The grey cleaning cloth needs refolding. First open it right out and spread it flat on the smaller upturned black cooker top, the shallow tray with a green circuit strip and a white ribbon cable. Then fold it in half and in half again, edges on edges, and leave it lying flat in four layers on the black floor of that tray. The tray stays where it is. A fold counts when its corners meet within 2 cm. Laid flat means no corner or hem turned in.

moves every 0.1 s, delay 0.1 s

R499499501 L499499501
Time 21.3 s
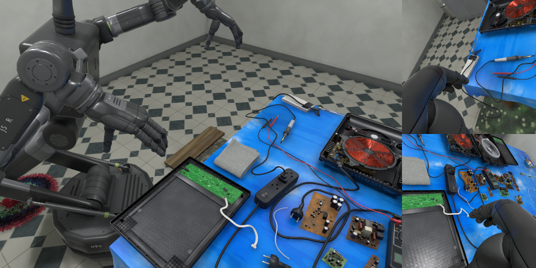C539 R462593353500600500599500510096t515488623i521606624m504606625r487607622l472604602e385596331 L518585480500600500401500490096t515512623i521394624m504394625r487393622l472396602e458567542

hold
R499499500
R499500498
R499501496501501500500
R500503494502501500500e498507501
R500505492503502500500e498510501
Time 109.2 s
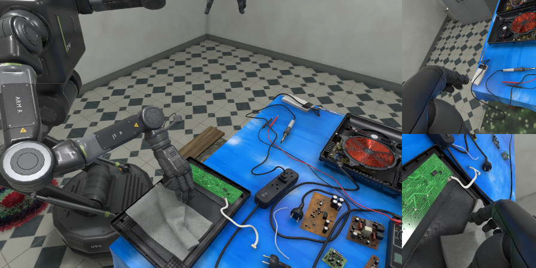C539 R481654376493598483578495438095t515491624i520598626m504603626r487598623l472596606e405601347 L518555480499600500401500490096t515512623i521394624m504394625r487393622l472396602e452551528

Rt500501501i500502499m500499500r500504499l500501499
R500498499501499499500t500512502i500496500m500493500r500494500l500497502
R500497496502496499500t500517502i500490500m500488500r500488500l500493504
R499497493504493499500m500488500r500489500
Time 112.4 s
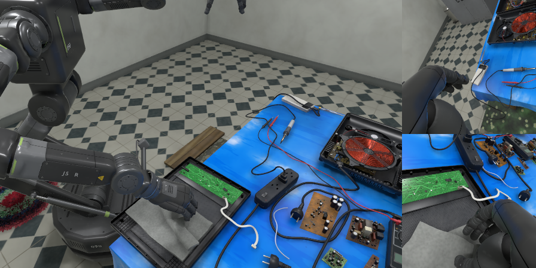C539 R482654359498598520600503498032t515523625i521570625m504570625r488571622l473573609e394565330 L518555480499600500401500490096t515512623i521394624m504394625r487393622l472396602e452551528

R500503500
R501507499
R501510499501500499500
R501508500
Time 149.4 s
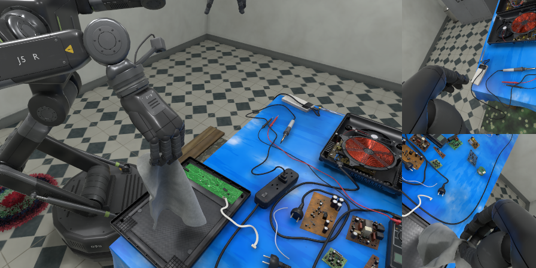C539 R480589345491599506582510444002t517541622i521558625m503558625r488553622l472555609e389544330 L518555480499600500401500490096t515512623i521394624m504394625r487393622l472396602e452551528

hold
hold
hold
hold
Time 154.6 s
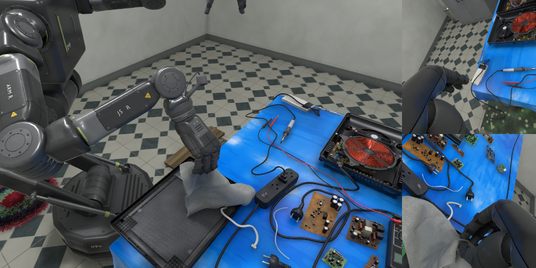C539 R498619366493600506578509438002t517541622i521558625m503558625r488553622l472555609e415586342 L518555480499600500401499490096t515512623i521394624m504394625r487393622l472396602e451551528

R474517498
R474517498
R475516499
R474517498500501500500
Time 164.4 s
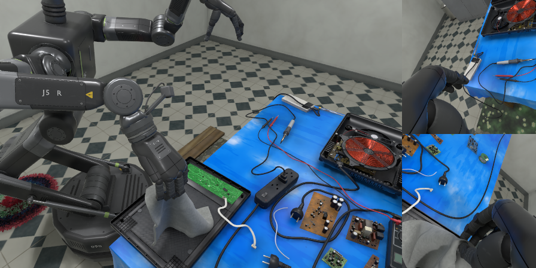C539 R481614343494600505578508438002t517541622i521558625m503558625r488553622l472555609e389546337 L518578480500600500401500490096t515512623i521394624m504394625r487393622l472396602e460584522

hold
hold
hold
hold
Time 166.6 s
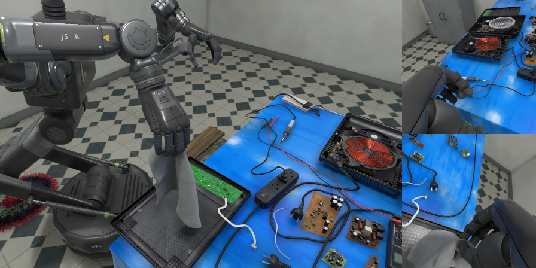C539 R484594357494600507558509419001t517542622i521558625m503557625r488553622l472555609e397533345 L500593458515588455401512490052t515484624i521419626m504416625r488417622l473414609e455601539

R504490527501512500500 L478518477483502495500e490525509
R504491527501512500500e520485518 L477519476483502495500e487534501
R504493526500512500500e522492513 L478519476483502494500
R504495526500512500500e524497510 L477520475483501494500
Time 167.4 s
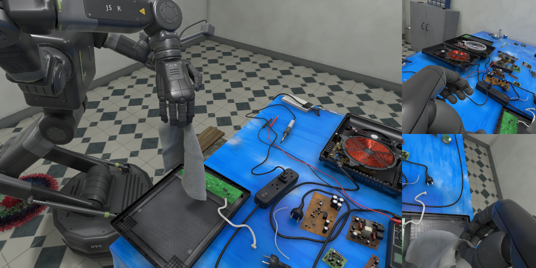C539 R488590376497600508530509405001t516542622i521558625m503557625r488553622l472555609e413524357 L485607439523558422403520487056t515488624i521418626m504417625r488417622l472416609e444625540

R504498525500511500500e523501511 L479518477484501495500
R502498517500507500500e515502507 L485512484489501497500
L492505493
Rr500499500
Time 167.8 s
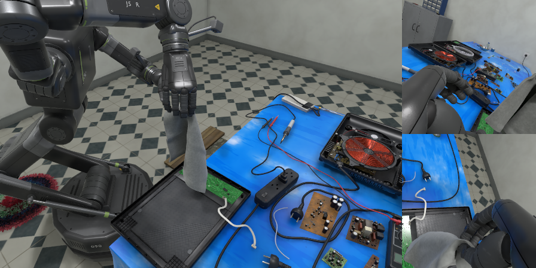C539 R489590384498600508519508402001t516542622i521558625m503557625r488553622l472555609e422525361 L478612431524542413404523485056t515488624i521418626m504417625r488417622l472416609e434638536

hold
hold
hold
hold
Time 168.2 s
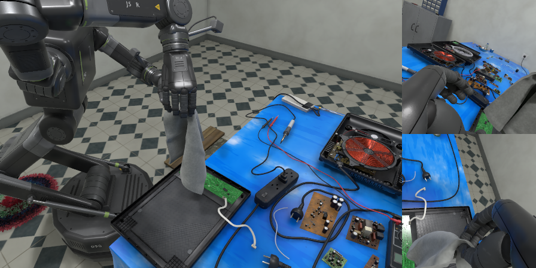C539 R489590384498600508519509402001t516542622i521558625m503557625r488552622l472555609e422525361 L478612431524542413404523485056t515488624i521418626m504417625r488417622l472416609e433639536

Rm501496499 L499498502
hold
Ri499491497
hold
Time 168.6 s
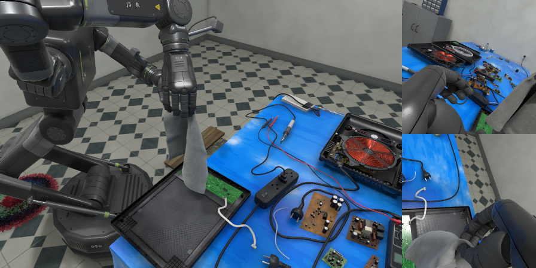C539 R489590384498600508519509402001t516542622i521558625m504557625r488552622l472555609e422525361 L478612431524542413404523485056t515488624i521418626m504417625r488417622l472416609e434639536

Rt500510496
hold
hold
hold
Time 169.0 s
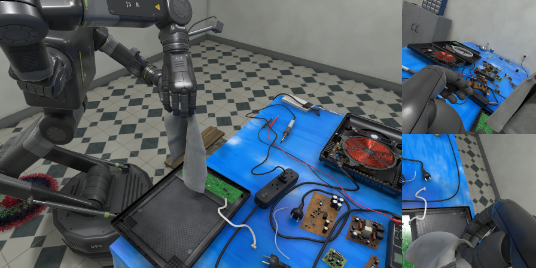C539 R489590384498600508519509402001t516542622i521558625m504556625r488552622l472555609e422525361 L478612431524542413404523485056t515488624i521418626m504417625r488417622l472416609e434639536

hold
hold
hold
hold
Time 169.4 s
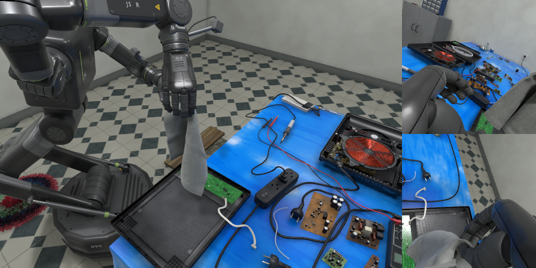C539 R489590384498600508519509402001t516542622i521558625m504556625r488552622l472555609e422525361 L478612431524542413404523485056t515488624i521418626m504417625r488417622l472416609e434639536

hold
hold
hold
hold
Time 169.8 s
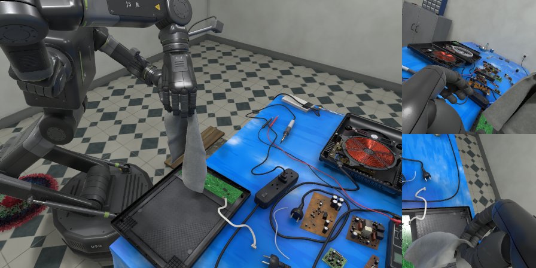C539 R489590384498600508519509402001t516542622i521558625m504556625r488552622l472555609e422525361 L478612431524542413404523485056t515488624i521418626m504417625r488417622l472416609e434639536

hold
hold
hold
hold
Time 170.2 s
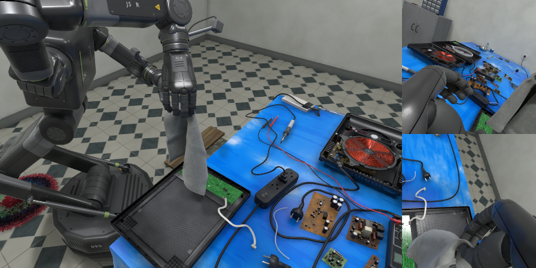C539 R489590384498600508519509402001t516542622i521558625m504556625r488552622l472555609e422525361 L478612431524542413404523485056t515488624i521418626m504417625r488417622l472416609e434639536

hold
hold
hold
hold
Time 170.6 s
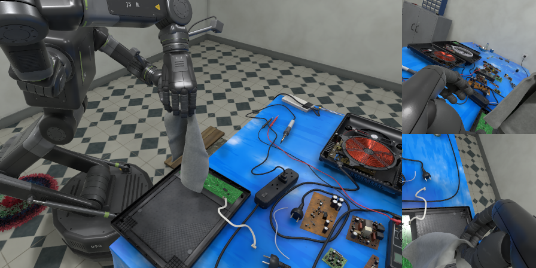C539 R489590384498600508519509402001t516542622i521558625m504556625r488552622l472555609e422525361 L478612431524542413404523485056t515488624i521418626m504417625r488417622l472416609e434639536

hold
hold
hold
hold
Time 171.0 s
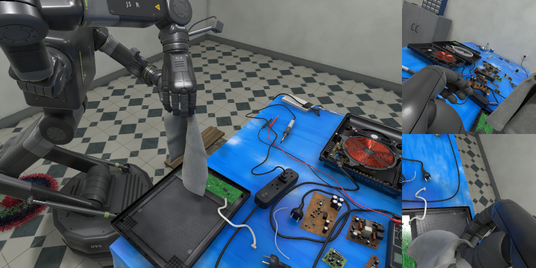C539 R489590384498600508519509402001t516542622i521558625m504556625r488552622l472555609e422525361 L478612431524542413404523485056t515488624i521418626m504417625r488417622l472416609e434639536

hold
hold
hold
hold
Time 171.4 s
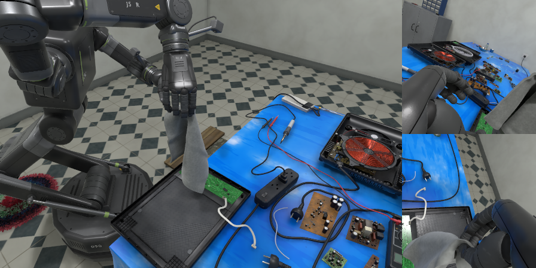C539 R489590384498600508519509402001t516542622i521558625m504556625r488552622l472555609e422525361 L478612431524542413404523485056t515488624i521418626m504417625r488417622l472416609e434639536

hold
hold
hold
hold
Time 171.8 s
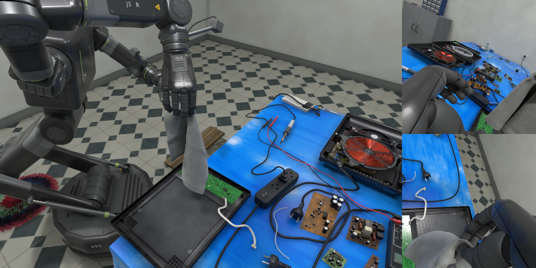C539 R489590384498600508519509402001t516542622i521558625m504556625r488552622l472555609e422525361 L478612431524542413404523485056t515488624i521418626m504417625r488417622l472416609e434639536

hold
hold
hold
hold
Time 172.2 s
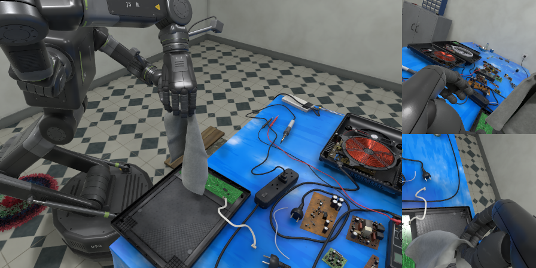C539 R489590384498600508519509402001t516542622i521558625m504556625r488552622l472555609e422525361 L478612431524542413404523485056t515488624i521418626m504417625r488417622l472416609e434639536

hold
hold
hold
L507504496499505504500t500497500i500503500m500503500r500503500l500502500
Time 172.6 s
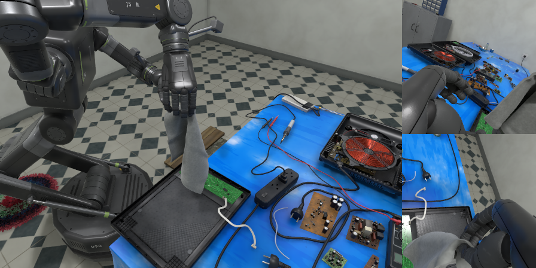C539 R489590384498600508519509402001t516542622i521558625m504556625r488552622l472555609e422525361 L478612431524542413404523485056t515488624i521418626m504417625r488417622l472416609e434639536

L516508490498510509500t500495500i500505500m500505500r500505500l500504500
L523511487496514513500t500495500i500505500m500505500r500505500l500504500
L523511486496514513500i500501500m500501500l500503500
L522512487496514513500t500489499i500505499m500503499r500502500
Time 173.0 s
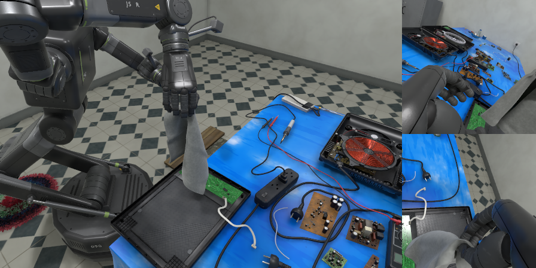C539 R490590384498600508519509402001t516542622i521558625m504556625r488552622l472555609e422525361 L483615427508541409401512497047t515484624i521423626m504422625r488422622l472420609e437635538

L520511486496514512500t500499500i500502500m500501500e521472504
L517510485497512510500t500494499i500505499m500503499e519475499
L512510482498508507500t500504501i500498501m500500501e514483491
L504510478499504504500i500498500e507495482
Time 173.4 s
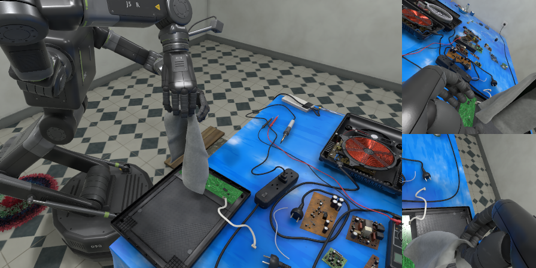C539 R489590384498600508519509402001t516542622i521558625m504556625r488552622l472555609e422525361 L490620421487537408401497513038t515478624i521427625m504424625r488423622l472421609e443627539

L498509476499502502500t500504501
L496506484
L497502493
Lm500500499
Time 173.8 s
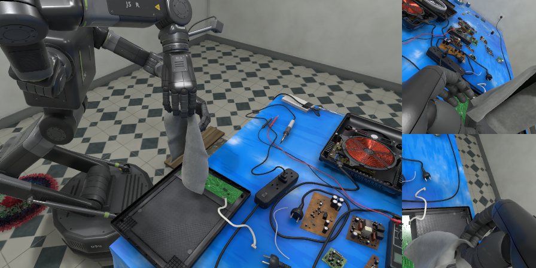C539 R489590384498600509519509402001t516542622i521558625m504556625r488552622l472555609e422525361 L490623413483536408401494516044t515482625i521424625m504423626r488423622l472421609e445626533

hold
hold
hold
hold
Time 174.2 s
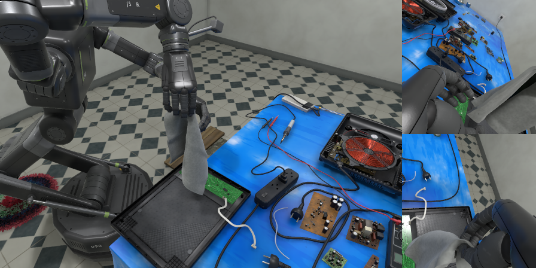C539 R489590384498600508519509402001t516542622i521558625m504556625r488552622l472555609e422525361 L490623413483536408401495516044t515482625i521424625m504423625r488423622l472421609e445626532

hold
hold
hold
hold
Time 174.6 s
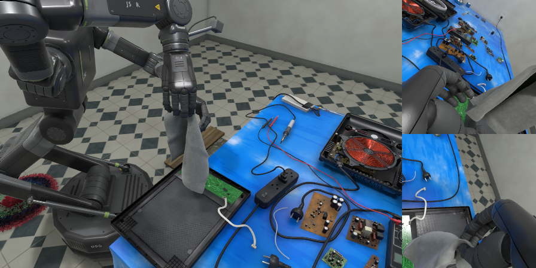C539 R489590384498600508519509402001t516542622i521558625m504556625r488552622l472555609e422525361 L490623413483536408401495516044t515482625i521424625m504423625r488423622l472421609e445626532

hold
hold
hold
hold
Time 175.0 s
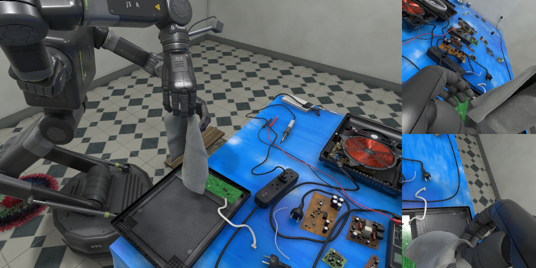C539 R489590384498600508519509402001t516542622i521558625m504556625r488552622l472555609e422525361 L490623413483536408401495516044t515482625i521424625m504423625r488423622l472421609e445626532

hold
L499499499
L498502490
L496506480
L495509473
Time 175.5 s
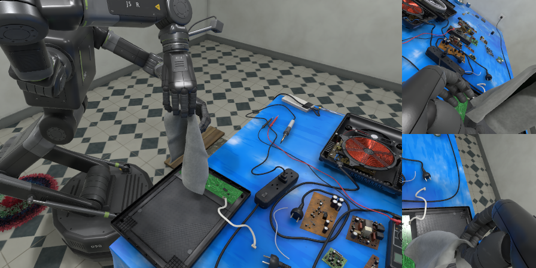C539 R489590384498600508519509402001t516542622i521558625m504556625r488552622l472555609e422525361 L490624411483536408401495516044t515482625i521424625m504423625r488423622l472421609e445626531

L495509473e501501475
L497505482e502498484
L498501493e502497493
R499498502 Le500499498
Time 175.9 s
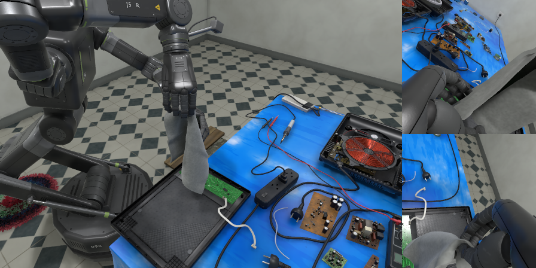C539 R489590384497600509519509402001t516542622i521558625m504556625r488552622l472555609e422525361 L489627402483536408401495516044t515482625i521424625m504423625r488423622l472421609e445627523

hold
hold
hold
Lt500496500i500503500m500503500r500504500l500503500
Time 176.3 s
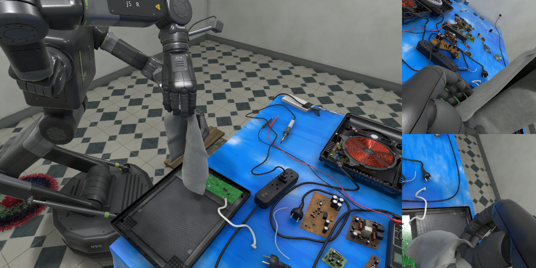C539 R489590384498600508519509402001t516542622i521558625m504556625r488552622l472555609e422524361 L489627402483536408401495516044t515482625i521424625m504423625r488423622l472421609e445627522

Lt500495500i500505500m500504500r500505500l500504500
Lt500495500m500504500r500505500l500504500
Lt500495500i500504500m500504500r500505500l501504500
Lt500495499i500504500m500504500r500505500l501505500
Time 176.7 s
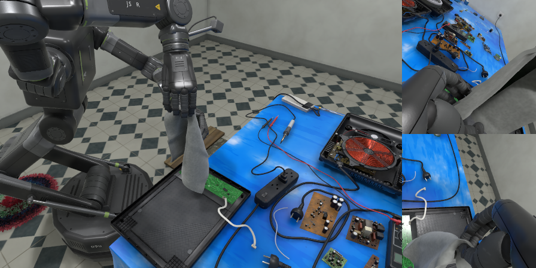C539 R489590384497600508519509402001t516542622i521558625m504556625r488552622l472555609e422525361 L489627402483536408401495516035t515478625i521428625m504427625r488428622l472425609e445627522

Lt500495499i500504500m500504500r500505500
Lt500496500i500504500m500504500r500505500l500504500
Li500504500m500504500r500505500l500505500
Lt500498500i500504500m500504500r500505500
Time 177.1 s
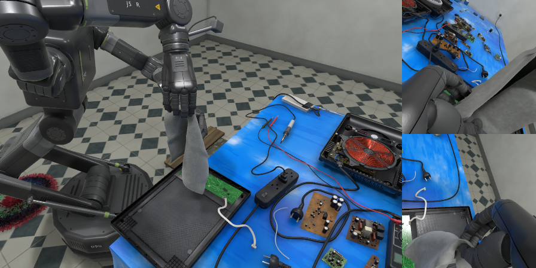C539 R489590384498600508519509402001t516542622i521558625m504556625r488552622l472555609e422525361 L489627402483536408401495516025t515472624i521433625m504432625r488435622l473430609e445627522

Lt500496500i500504500m500504500r500505500l500505500
Li500504500m500504500r500505500l500505500
Lt499497500i500504500m500504500r500505500l500505500
Lt499496500i500505500m500504500r500505500l500506500
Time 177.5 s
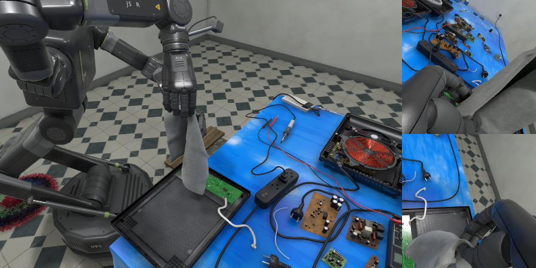C539 R489590384498600508519509402001t516542622i521558625m504556625r488552622l472555609e422525361 L489627402483536408401495516016t516469624i521438625m504437625r488441622l473436609e445627522

Lt500496500i500505500m500504500r500505500l500506500
Lt500496500i500505500m500504500r500505500l500506500
Lt500496500i500505500m500504500r500505500l500506500
Lt500496500i500505500m500504500r500506500l500506500
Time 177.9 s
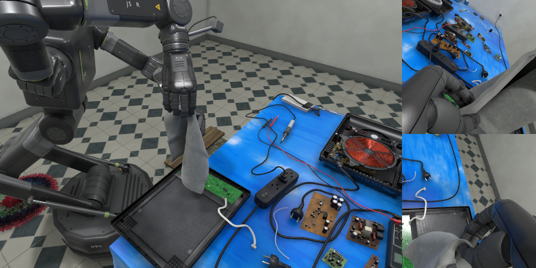C539 R489590384498600508519509402001t516542622i521558625m504556625r488552622l472555609e422525361 L489627402483536408401495516006t515464624i521444625m504442625r488447622l472444610e445627522

Lt500496500i500505500m500504500r500505500l500506500
Lt500495500i500506499m500504500
Lt500494499i500507498m500505500
Lt500492499m500505500
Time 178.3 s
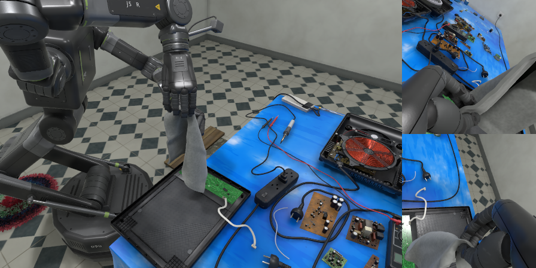C539 R489590384498600508519509402001t516542622i521558625m504556625r488552622l472555609e422525361 L489627402483536408401495516001t515463625i521447626m504447625r488453622l472450610e445627522

Lt500497499i500503499m500506500l500501500
Lt500494498i499504499m500502499
Lt501486496i499508498m500503498
Lt502479493i499511496m500504497
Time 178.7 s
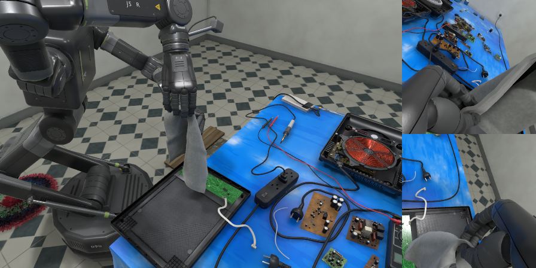C539 R489590384497600508519509402001t516542622i521558625m504556625r488552622l472555609e422525361 L489627402483536408401495516000t515463626i521448626m504449626r488453622l472451610e445627522

Lt502477492i499512495m500505497
hold
Lm501505497
hold
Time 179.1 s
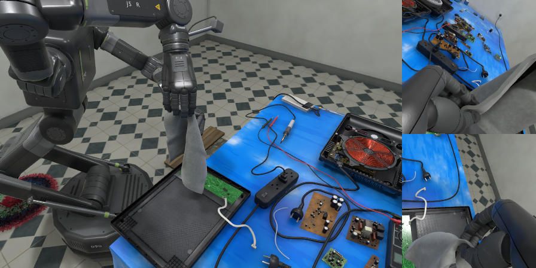C539 R489590384497600508519509402001t516542622i521558625m504556625r488552622l472555609e422525361 L489627402483536408401495516000t516461625i523447626m503449625r488453622l472451610e445627522

hold
hold
hold
hold
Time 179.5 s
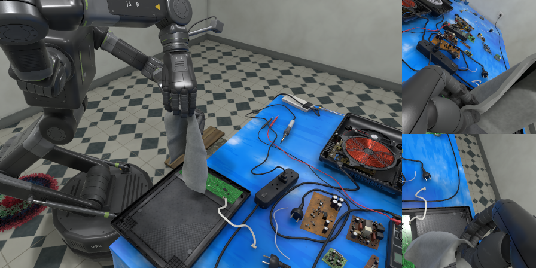C539 R489590384498600508519509402001t516542622i521558625m504556625r488552622l472555609e422525361 L489627402483536408401495516000t516461625i523447626m504449625r488453622l472451610e445627522

hold
hold
hold
hold
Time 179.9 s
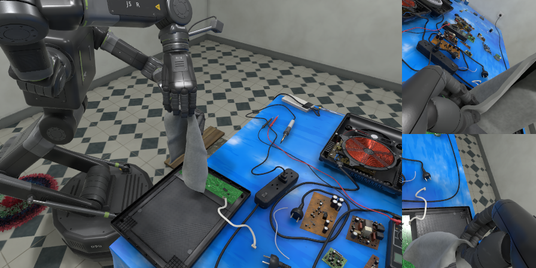C539 R489590384498600508519509402001t516542622i521558625m504556625r488552622l472555609e422525361 L489627402483536408401495516000t516461625i523447626m504449625r488453622l472451610e445627522

hold
hold
hold
R493500498501497500500 L500493503505501494500
R488501495502493500500 L500487505510502489500
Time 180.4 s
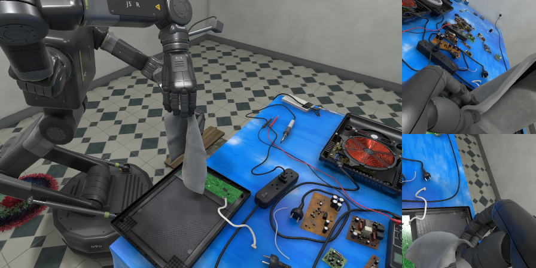C539 R489590384498600508519509402001t516542622i521558625m504556625r488552622l472555609e422525361 L489627402483536408401495516000t516461625i523447626m504449625r488453622l472451610e445627522

R484502493502490500500 L500482507513503485500
R483502493502489500500 L500482506513503486500
R483502494502489500500 L501482507513503486500
R484502494502490500500 L501482507513503485500
